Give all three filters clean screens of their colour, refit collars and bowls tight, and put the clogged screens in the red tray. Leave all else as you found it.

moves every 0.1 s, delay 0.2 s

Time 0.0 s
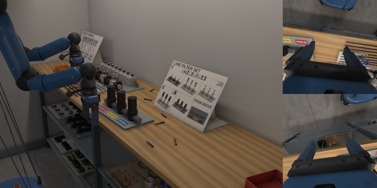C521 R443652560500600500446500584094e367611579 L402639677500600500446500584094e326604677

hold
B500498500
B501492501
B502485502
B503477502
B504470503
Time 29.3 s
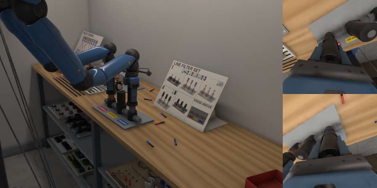C521 R488646616500600500527500404047e436601557 L455647660500600500493500400047e383602627

R508485476504548498500 L483482514504541497500
R511499468503551500500 L473496520504545498500
R511511467500552503500 L469509521502547502500
R509519470498552505500 L471519519500549505500
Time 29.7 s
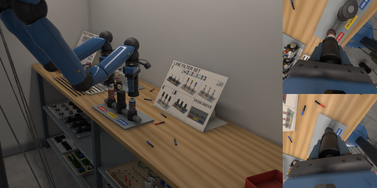C521 R491633609504600505450506414047e436604551 L449633665505600503433506426047e379604628

R507527475497552504500 L476529517499549505500
R507532478498552502500 L480535514499549504500
R507534479499552501500 L481537513500549502500
R507534479500552500500 L481537513501549500500
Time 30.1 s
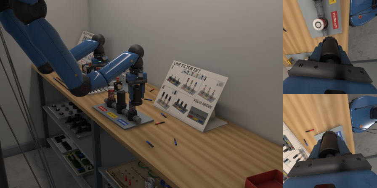C521 R494641597501600501406501467047e436605547 L438641672502600500402502482047e374606629

R506534479500552500500 L481536513501548500500
R505533481500550500500 L482534512501545500500
R505529486500539499500 L487528509500533500500
R504524490500527499500 L492521505500519500500
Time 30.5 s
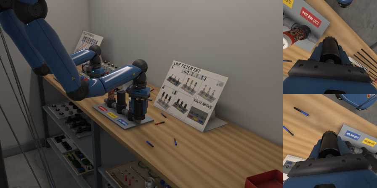C521 R498659587499600500415499553047e434608541 L429660678500600500421500561047e366609628

R502519494500515500500 L496516503501509500500
R501515497500507500500 L498513501501504500500
R500512499 L500511500500502500500
R499510500500500500516 L500510500500501500516
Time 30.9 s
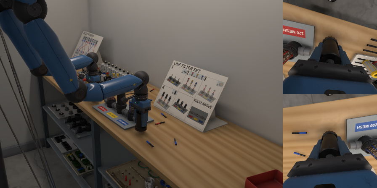C521 R500668583499600500439500579047e433609539 L426669681500600500439500579047e365609628

R499506500 L500506500
hold
hold
hold
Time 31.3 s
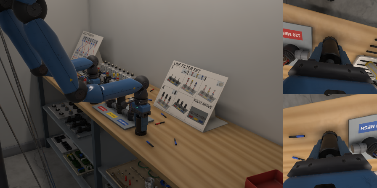C521 R500673583500600500440500580047e433608539 L426673681500600500441500581048e365609629

hold
hold
hold
hold
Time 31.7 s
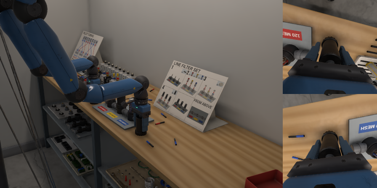C521 R500673583500600500440500580063e433609539 L426673681500600500441499580063e365609629

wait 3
R501500500 L500500500
hold
R500500500 L500500500
hold
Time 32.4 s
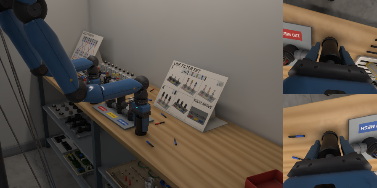C521 R500673583499600500440500580063e434608539 L426673681500600500441499580063e365609629

hold
R500494500 L500484500
R500488500 L500467500
R500482500 L500457500
R499479500 L500455499500501500505
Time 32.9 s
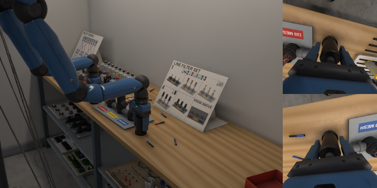C521 R500671583500600500440500580063e434608539 L426666681500600500441499580063e365609628

R500477500 L505457495500510500500
R500477500 L510463490499523500500
R500477500 L517474483499538500500
R500477500 L523484478500549500500
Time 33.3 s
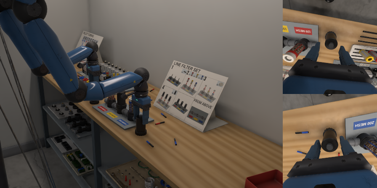C521 R500662583500600500440500580063e433608539 L427650679500600501450500587067e367609629

R500478499501500499500 L525488476500553501500
R498479498 L525488476500554500500
R493484496501500498500 L525489476501554499500
R488488494503500496500 L524490476501554499500
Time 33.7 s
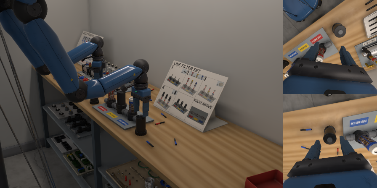C521 R499651583501600501440500580063e434608539 L439641669500600500532500595068e374606628

R483492491504500494500 L525490476501554499500
R479495488505500493500 L525491475500554500500
R476496486506500492500 L525492475500554501500
R475496486507500491500 L525494475500554501500
